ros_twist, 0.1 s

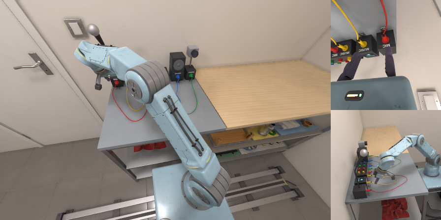R 621 389 118, 47 0 -88, 1 100 1, 60. Camera 17 170 475, 65 -12 -75, -18 -98 0

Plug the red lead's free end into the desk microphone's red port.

twist: {linear: {x: -0.092, y: 0.001, z: 0.064}, angular: {x: 0.00, y: 0.00, z: 0.00}}
gripper: {position: 0.072}
